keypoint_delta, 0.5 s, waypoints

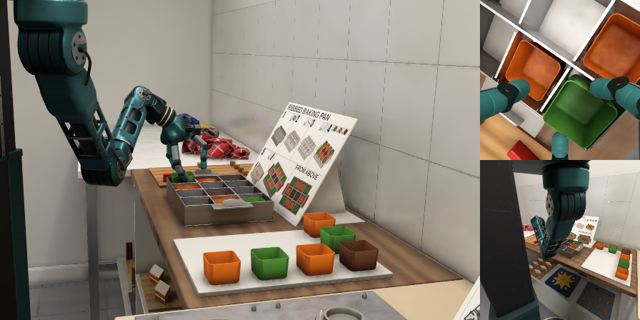R -138 342 1538, 30 95 9, -91 31 -27, 68, tips 0 -42 152, 37 21 153, -37 21 153. Base. Camera 424, 0 20 98, 100 -2 0

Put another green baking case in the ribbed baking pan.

R500500500512495504487503497t500493501i506503500m495503500
